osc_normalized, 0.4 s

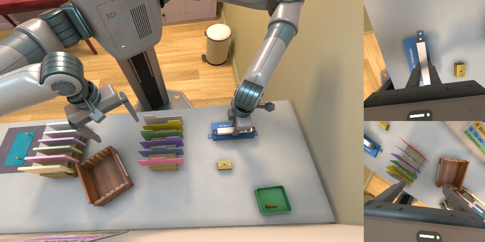R 468 -233 275, 0 0 -100, 0 -100 0, 128. L 626 170 63, 0 0 -100, 88 -48 0, 24. Base. Camera 823 -132 789, -44 16 -88, 51 85 -10

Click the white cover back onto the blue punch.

[-0.002, 0.001, 0.001, 0.000, 0.000, 0.000, -1.00, 0.001, 0.005, -0.006, 0.004, -0.003, 0.001, 0.35, 0.000, 0.000, 0.000]
